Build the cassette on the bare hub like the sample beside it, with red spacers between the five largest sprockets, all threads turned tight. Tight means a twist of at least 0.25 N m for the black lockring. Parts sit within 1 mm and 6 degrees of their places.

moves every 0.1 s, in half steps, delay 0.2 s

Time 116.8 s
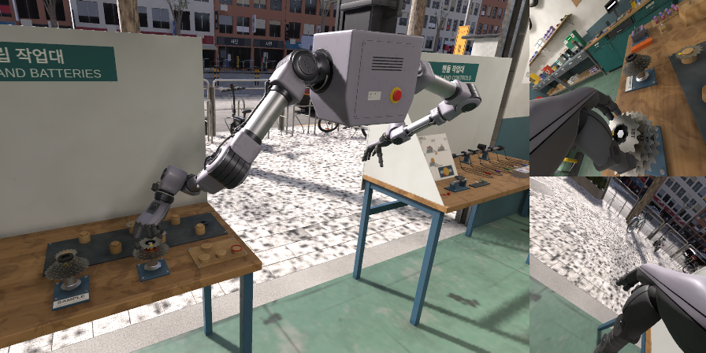C520 R646619652500600500453500588096t515488623i526605624m505606625r484606622l460602603e701529575 L410643482500600499552501585068t515495624i524412625m505412625r488458556l472461551e479567450

hold
hold
L500502500
hold
hold
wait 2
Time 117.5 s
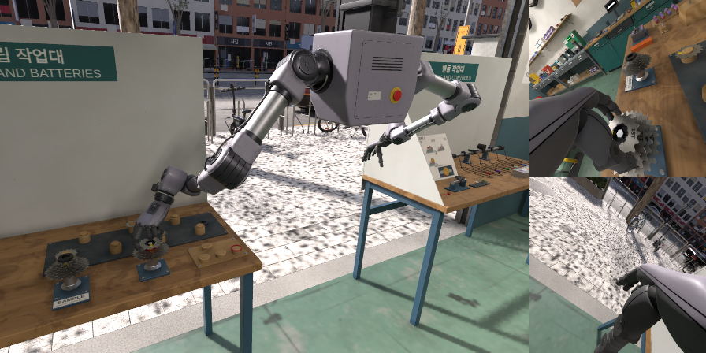C520 R646619652500600500453500588096t515488623i526605624m505606625r484606622l460602603e701529575 L410643482500600499552501585068t515495624i524412625m505412625r488458556l472461551e480568451

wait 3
L500506500
L500512500
L502510499
Lt500493500i500503500m500503500r500499500l500499500
Lt500498500i500501500m500501500r500499500
Lt499500500i500499500m500499500r500501500l500501500
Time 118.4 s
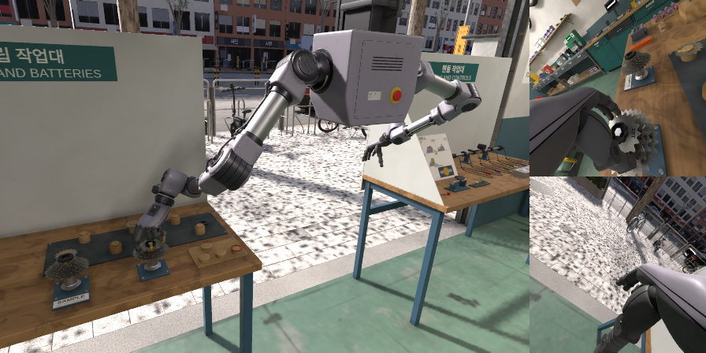C520 R646619652500600500453500588096t515488623i526605624m505606625r484606622l460602603e701529575 L410645482500600499552501585068t516496624i524412625m505412625r488458556l472461551e480569452

Lt500501500r500501500l500501500
Li500499500m500499500
Lt500501500i500499500m500499500
Lt500503500i500497500m500497500
Lt500505500i501494500m500494500r500501503l500501502
Lt500504500m500495500r500501505l500501505
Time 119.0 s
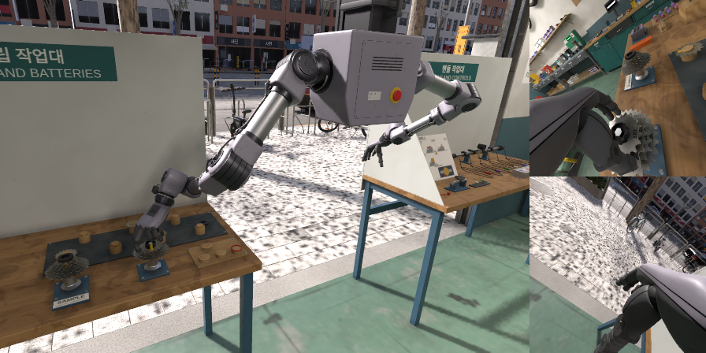C520 R646619652500600500453500588096t515488623i526605624m505606625r484606622l460602603e701529575 L410645482500600499552501585072t515498624i524411625m505410625r488458556l473461551e480569451

Lt500502500r500500507l500501506
Lr500501506l500501505
Lr500501505l500500504
hold
hold
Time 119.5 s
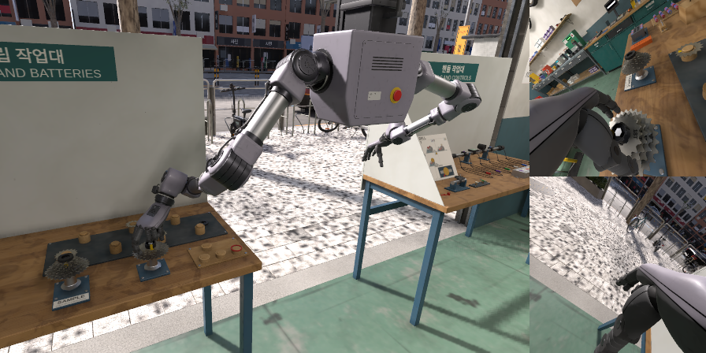C520 R646619652500600500453500588096t515488623i526605624m505606625r484606622l460602603e701529575 L410645482500600499552501585082t515502624i525405625m505405625r489459564l473463558e480569451

L498478501t500496500i500504500m500503500r500500501
L503458500500502500500t500493500i499507500m500507500
L520456508500512500500t500490500i499510500m500510500
L544466518500524500500t500489500i499511500m500511500
L563482527500534500500t500496500i500502500m500501500
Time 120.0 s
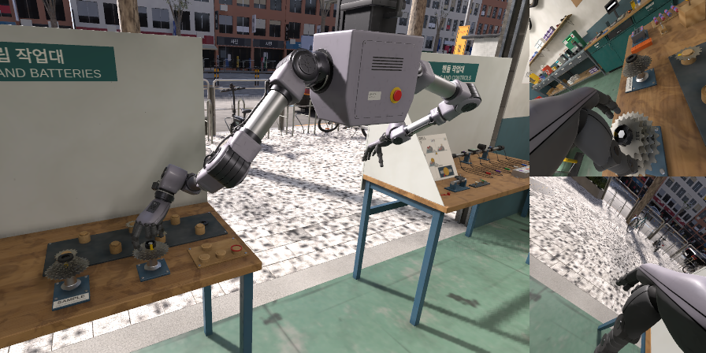C520 R646619652500600500453500588096t515488623i526605624m505606625r484606622l460602603e701529575 L410639483499600499553502585072t515497624i524410625m505409625r489460566l473462559e478563446

L566494527499536498500t500492500i500504500m500503500r500500497l500500498
L568500528499536498500t500499500m500502500r500499500l500501500
L570502529500538500500t499500500i500501500m500501500r500500501
L580502534502538499500t500496500i500503500m500503500r500500501
L587502537502536499500t500499500i500501500m500502500r500500501l500500501
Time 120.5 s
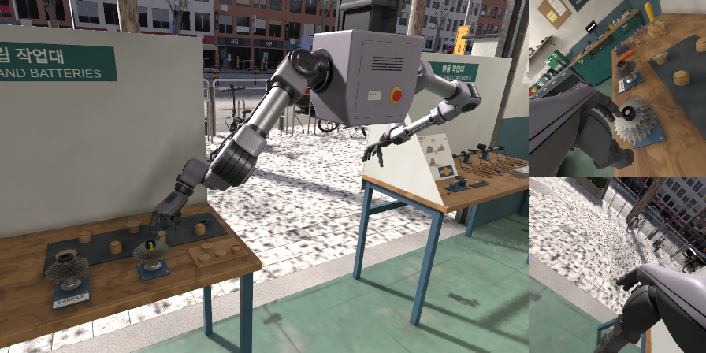C520 R646619652500600500453500588096t515488623i526605624m505606625r484606622l460602603e701529575 L427636489499600498577502564055t515488624i524418625m505417625r489460565l473463559e488563438

L592500540501536502500t500497500i500502500r500500499l500499500
L598502541500538500500t500501500i500499500r500501500
L598502541502538499500r500501500
L592502540502538499500
L594512539500538500500r500499500
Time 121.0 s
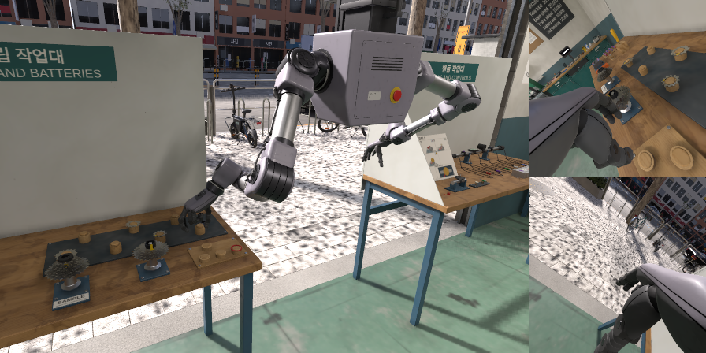C520 R647619652500600500453500588096t515488623i526605624m505606625r484606622l460602603e701529575 L451636500498600499594502534052t515486624i524419625m505419625r489460566l473462559e518574438

L590528537501536502500
L579554532503530500500
L566576527502524499500i500501500
L544578518502516499500
L527566510502508499500
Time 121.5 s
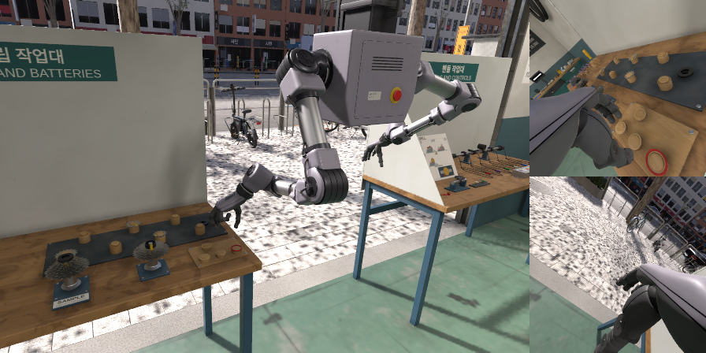C520 R647619652500600500453500588096t515488623i526605624m505606625r484606622l460602603e701529575 L474644509497600499600503503053t515487624i524419625m505419625r489460566l473462559e549576447

L512554504
L504542502
L500524500
hold
hold
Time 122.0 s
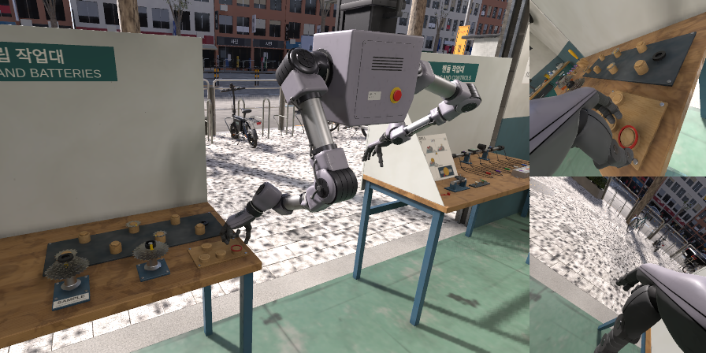C520 R646619652500600500453500588096t515488623i526605624m505606625r484606622l460602603e701529575 L479659511498600500600502498052t515487624i524419625m505419625r489460566l473462559e550578451

hold
L498504501500502500500
L498510501
L500516500
L500518500
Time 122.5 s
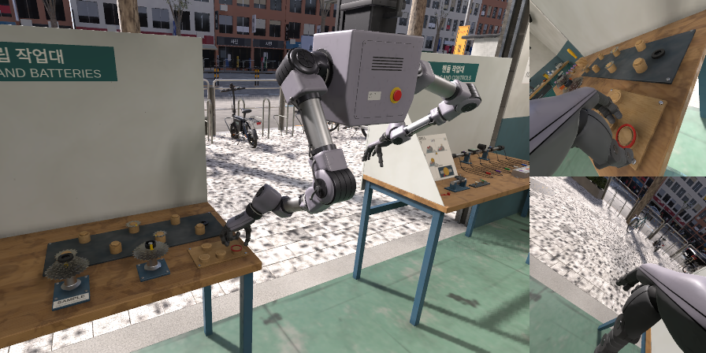C520 R646619652500600500453500588096t515488623i526605624m505606625r484606622l460602603e701529575 L479660511498600500600502497052t515487624i524419625m505419625r489460566l473462559e549579451

L500516500
L498514501
L500508500
hold
hold
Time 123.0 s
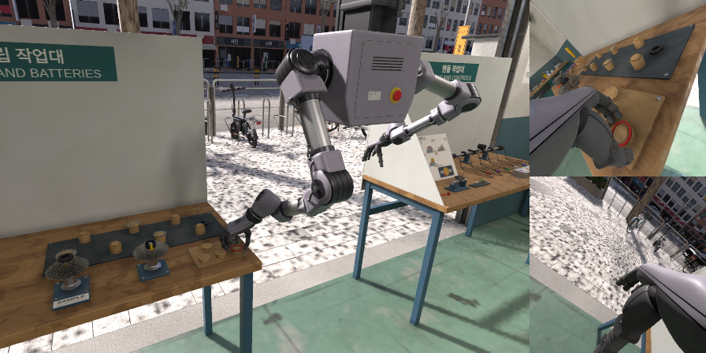C520 R646619652500600500453500588096t515488623i526605624m505606625r484606622l460602603e701529575 L479664512498600500600502497052t515487624i524419625m505419625r489460566l473462559e548579452

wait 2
Lt500497500i500503500m500504500
Lt500495500i500505500m500507500
Lm500505500
Lt500496500i500505500m500505500
Lt500496500i500505500m500505500
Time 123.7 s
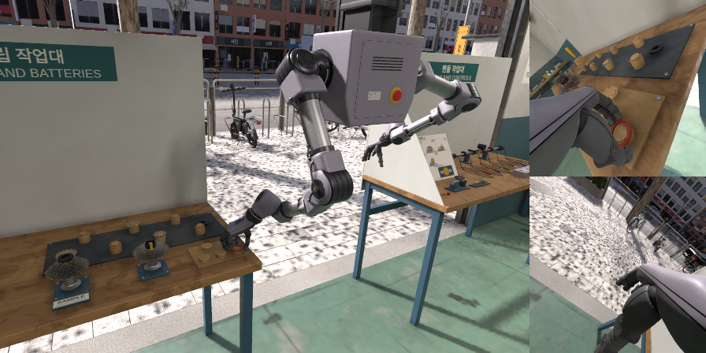C520 R646619652500600500453500588096t515488623i526605624m505606625r484606622l460602603e701529575 L479664511498600500600502497044t515483624i523424625m505425625r489460566l473462559e548579452

Lt500496500i500505500m500504500
Lt500500499i500501500m500501500
Lt500495499i500501499m500502499
Lt501491498i500503499m500504498r500500497l500500497
Lt501490499
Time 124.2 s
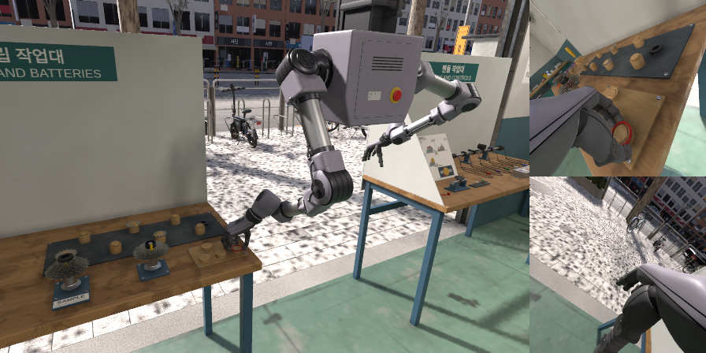C520 R646619652500600500453500588096t515488623i526605624m505606625r484606622l460602603e701529575 L479664511498600500600502497039t515482624i523427625m505428626r489460566l473462559e548579452

Li500504500m500504499r500500497
Lr500500497l500500498
Lt500492499i500505499l500500498
Lm500505499r500500497l500500498
hold
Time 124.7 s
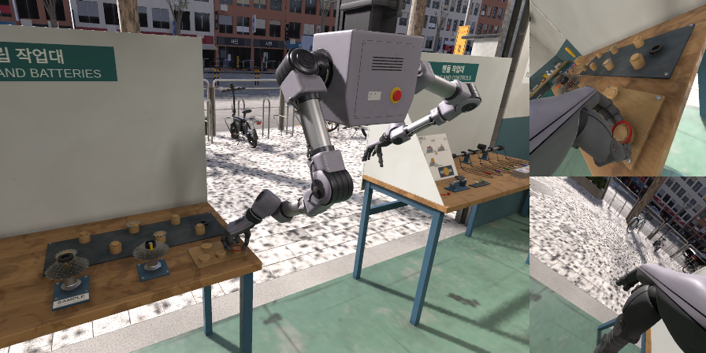C520 R646619652500600500453500588096t515488623i526605624m505606625r484606622l460602603e701529575 L479664511498600500600502497037t515480624i523427625m505428625r489459561l473462555e548579452

L500490500r500499497l500499498
L500470500
L493444497500498500500
L483418493500494500500m500504499r500499498l500499498
L465408485500488500500
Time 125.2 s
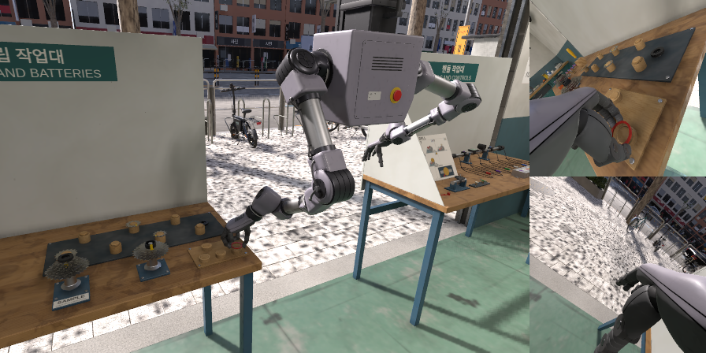C520 R647619652500600500453500588096t515488623i526605624m505606625r484606622l460602603e701529575 L479658511498600500600502497037t515480624i523428625m505428625r488459558l473461553e550578450

L452412480500484500500
L436426474500478500500
L423452466500470500500
L410472463498464501500
L407488462498462501500
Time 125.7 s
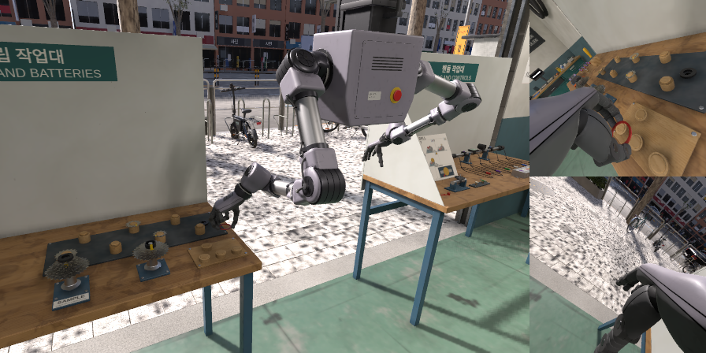C520 R647619652500600500453500588096t515488623i526605624m505606625r484606622l460602603e701529575 L465638505498600500599502515037t515480624i523428625m505428625r488458556l472460551e534575440

L407498462498462501500
L405500459498462501500
L405500459500464500500
L409500461500464500500
L413500463497464500500
